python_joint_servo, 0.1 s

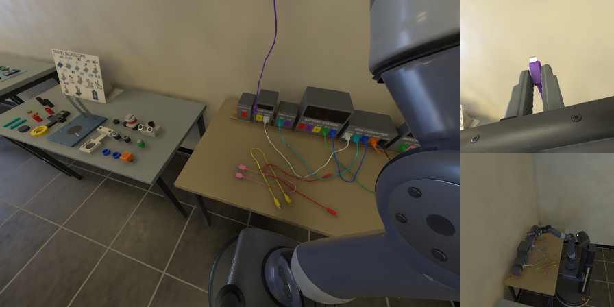R joints -28 11 36 -1 44 1, 527 251 693, 88 47 -3, 47 -89 0, 13. Torso joints 414. Base. Camera 12 177 593, 58 19 -79, 31 -95 0
arm.servo_j([-0.496, 0.193, 0.628, -0.017, 0.775, 0.012])
arm.gripper.move(0.013)
torso.move(0.414)
base.move(0.000, 0.000, 0.000)

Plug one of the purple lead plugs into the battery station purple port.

arm.gripper.move(0.000)
